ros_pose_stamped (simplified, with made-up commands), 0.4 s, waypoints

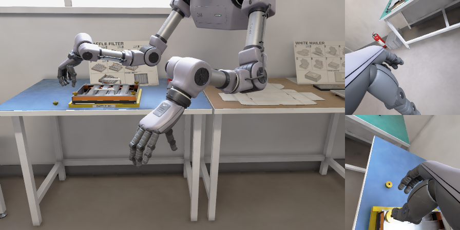R 607 -405 893, 0 0 -100, 56 -83 0, 41, tips 15 19 124, 23 74 126, 5 75 125, -13 74 122, -34 75 109. L 593 425 885, 0 0 -100, -100 0 0, 96, tips 15 12 123, 26 -105 124, 5 -106 125, -16 -106 122, -40 -102 103. Base. Camera 908 997 1225, -51 -79 -34, -84 54 1
right_pose: {position: {x: 0.6072, y: -0.4048, z: 0.8927}, orientation: {x: -0.955, y: -0.295, z: -0.003, w: 0.001}}
right_gripper: {position: 0.0409}
right_thumb: {thumb_x: 0.0145, thumb_y: 0.0186, thumb_z: 0.1242}
right_index: {index_x: 0.0229, index_y: 0.0742, index_z: 0.1256}
right_middle: {middle_x: 0.0050, middle_y: 0.0747, middle_z: 0.1249}
right_ring: {ring_x: -0.0132, ring_y: 0.0741, ring_z: 0.1217}
right_little: {little_x: -0.0339, little_y: 0.0751, little_z: 0.1093}
left_pose: {position: {x: 0.5933, y: 0.4252, z: 0.8850}, orientation: {x: -0.707, y: 0.707, z: 0.000, w: 0.000}}
left_gripper: {position: 0.0960}
left_thumb: {thumb_x: 0.0150, thumb_y: 0.0120, thumb_z: 0.1231}
left_index: {index_x: 0.0259, index_y: -0.1054, index_z: 0.1244}
left_middle: {middle_x: 0.0050, middle_y: -0.1062, middle_z: 0.1253}
left_ring: {ring_x: -0.0161, ring_y: -0.1063, ring_z: 0.1217}
left_little: {little_x: -0.0397, little_y: -0.1020, little_z: 0.1032}
base: {forward: 0.0000, left: 0.0000, turn_left: 0.000}

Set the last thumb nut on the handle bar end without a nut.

right_pose: {position: {x: 0.6548, y: -0.4520, z: 0.8729}, orientation: {x: -0.904, y: -0.426, z: 0.001, w: 0.000}}
right_gripper: {position: 0.0406}
right_thumb: {thumb_x: 0.0147, thumb_y: 0.0185, thumb_z: 0.1243}
right_index: {index_x: 0.0225, index_y: 0.0743, index_z: 0.1257}
right_middle: {middle_x: 0.0050, middle_y: 0.0751, middle_z: 0.1252}
right_ring: {ring_x: -0.0134, ring_y: 0.0742, ring_z: 0.1215}
right_little: {little_x: -0.0344, little_y: 0.0750, little_z: 0.1093}
left_pose: {position: {x: 0.5938, y: 0.4245, z: 0.8851}, orientation: {x: -0.707, y: 0.707, z: 0.000, w: 0.000}}
base: {forward: 0.0001, left: 0.0000, turn_left: 0.000}
